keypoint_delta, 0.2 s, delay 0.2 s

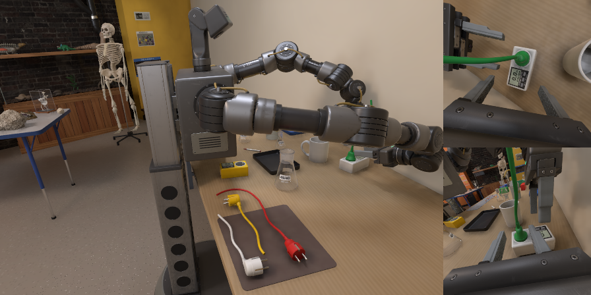R 503 406 886, -49 24 84, 87 0 50, 48. L 521 402 968, 4 93 -36, -47 34 82, 92. Base. Camera 503, -2 37 93, 100 6 0

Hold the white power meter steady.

R499501501513500509489500494 L500506499508497491498502508 B500500500
